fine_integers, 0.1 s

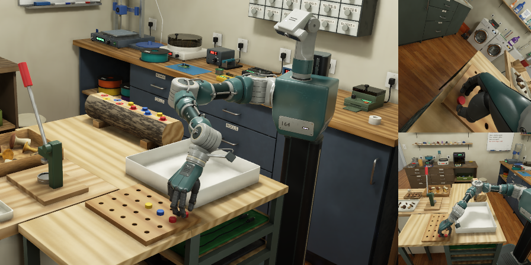R 707 -105 37, -1 -1 -100, 99 -12 -1, 28, tips 15 25 124, 24 68 125, 6 69 125, -10 41 66, -21 39 59. Base. Camera 1965 556 800, -84 -42 -34, -47 88 6
70671,-10482,3686,-23514,-20784,196,2843,1527,2525,12382,2359,6803,12517,632,6935,12464,-1005,4055,6551,-2122,3914,5924,0,0,0

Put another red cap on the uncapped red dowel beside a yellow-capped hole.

70651,-10573,3109,-23524,-20783,191,1534,1527,3425,12382,2359,6402,12517,632,6035,12464,-1010,4051,6533,-2074,3860,5972,-5,5,1
